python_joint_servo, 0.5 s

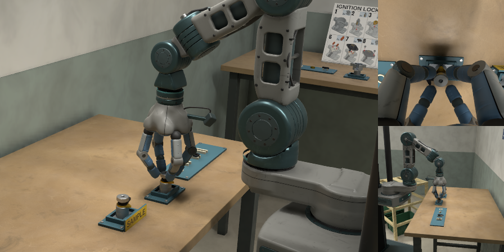R joints -12 4 -7 139 0 48 -52, 463 69 62, 0 0 -100, 49 87 0, 30, tips 0 -25 157, 25 0 157, 0 25 158, -25 0 157. Torso joints 561. Camera -353 1112 594, 56 -77 -31, -80 -60 6
arm.servo_j([-0.211, 0.072, -0.123, 2.419, -0.002, 0.842, -0.913])
arm.gripper.move(0.030)
arm.move_thumb(0.000, -0.025, 0.157)
arm.move_index(0.025, 0.000, 0.157)
arm.move_middle(0.000, 0.025, 0.158)
arm.move_ring(-0.025, 0.000, 0.157)
torso.move(0.561)

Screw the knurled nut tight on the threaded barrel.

arm.servo_j([-0.014, -0.259, -0.108, 2.405, -0.004, 0.843, -1.982])
arm.move_thumb(0.000, -0.024, 0.157)
